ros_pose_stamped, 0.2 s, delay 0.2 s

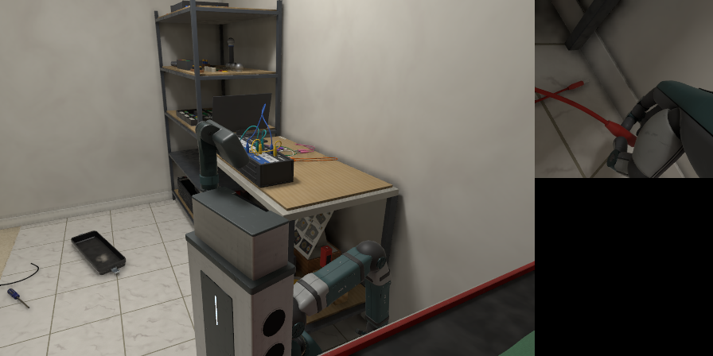R 592 -48 160, 0 -13 -99, 100 6 -1, 3, tips 17 33 107, 18 58 108, 7 45 64. Base. Camera -482 -572 1339, 60 72 -35, 77 -64 0
pose: {position: {x: 0.5923, y: -0.0484, z: 0.1597}, orientation: {x: 0.683, y: 0.728, z: -0.048, w: 0.042}}
gripper: {position: 0.0031}
thumb: {thumb_x: 0.0172, thumb_y: 0.0333, thumb_z: 0.1067}
index: {index_x: 0.0183, index_y: 0.0581, index_z: 0.1081}
middle: {middle_x: 0.0065, middle_y: 0.0446, middle_z: 0.0644}
base: {forward: 0.0000, left: 0.0000, turn_left: 0.000}

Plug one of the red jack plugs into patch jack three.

pose: {position: {x: 0.5933, y: -0.0486, z: 0.1846}, orientation: {x: 0.682, y: 0.728, z: -0.047, w: 0.042}}
gripper: {position: 0.0000}
thumb: {thumb_x: 0.0174, thumb_y: 0.0362, thumb_z: 0.1059}
index: {index_x: 0.0186, index_y: 0.0542, index_z: 0.1064}
middle: {middle_x: 0.0066, middle_y: 0.0445, middle_z: 0.0641}
